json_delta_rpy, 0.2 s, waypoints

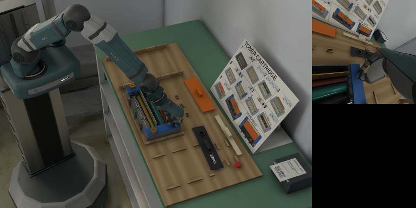R 570 391 82, -3 0 -100, 82 57 -3, 3, tips 15 33 124, 16 59 125, 7 44 63. Base. Camera 1509 -341 1386, -58 40 -71, 57 82 0

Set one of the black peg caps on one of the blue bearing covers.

{"arm": {"position": {"x": -0.2, "y": 0.1, "z": 0.1}, "rotation": {"roll": 0.1, "pitch": 0.1, "yaw": 0.1}, "grip": 0.04, "thumb": {"thumb_x": 0.0, "thumb_y": -1.6, "thumb_z": 0.0}, "index": {"index_x": 0.0, "index_y": 0.6, "index_z": 0.1}, "middle": {"middle_x": -0.1, "middle_y": 0.0, "middle_z": -0.1}}}
